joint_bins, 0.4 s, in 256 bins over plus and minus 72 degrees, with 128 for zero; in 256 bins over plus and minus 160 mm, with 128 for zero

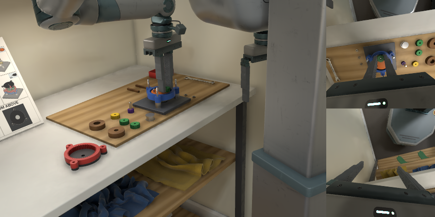R joints 6 38 -22 121 39 -107 36, 415 -317 31, 0 0 -100, 0 100 0, 128. L joints 65 11 -90 88 66 -85 101, 554 -35 76, 0 1 -100, -38 92 1, 25. Torso joints 805. Base. Camera -481 466 486, 83 -39 -39, -45 -89 -7

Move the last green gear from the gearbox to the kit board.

128 128 128 128 128 128 128 255 131 135 129 139 131 125 131 37 128 128 128 128
